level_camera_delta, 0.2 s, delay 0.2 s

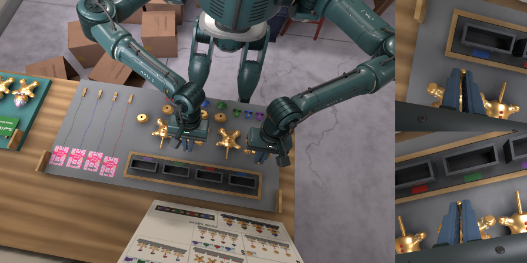R -28 645 190, -5 95 -30, -99 0 17, 6. L 193 645 151, -4 95 -30, -99 1 16, 6. Base. Camera 746, 0 94 35, 100 -1 0

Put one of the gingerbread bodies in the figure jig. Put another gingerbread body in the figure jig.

R491482496467500505494 L488481495467500506495
